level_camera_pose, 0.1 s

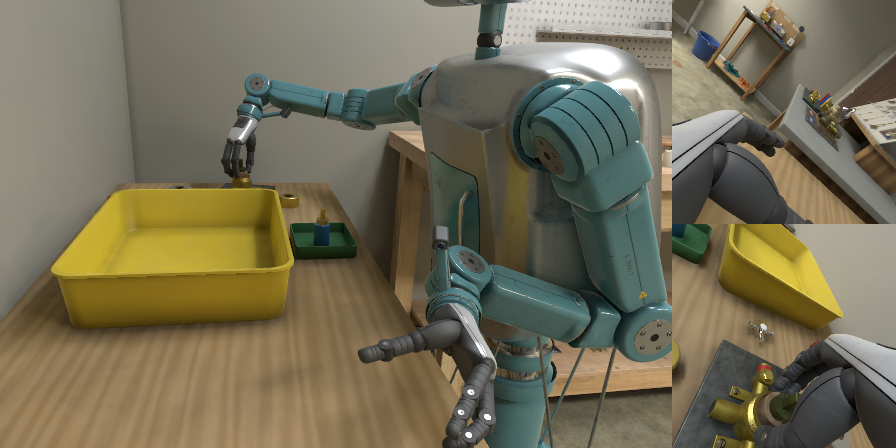R -230 314 1303, 0 100 -1, -42 -1 -91, 42, tips 16 18 124, 21 75 125, 4 76 125. L 85 313 420, -78 13 -61, -62 -17 77, 96, tips 15 12 123, 21 -106 124, 4 -106 125. Base. Camera 390, 1 33 95, 100 -4 0
R442579576500600499458499409042t500500500i500500500m500500500 L521578355422513439438483577096t500500500i500500500m500500500 B500500500

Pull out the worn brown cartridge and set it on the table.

R442579576500600499458499409035t500504500i500496500m500496500
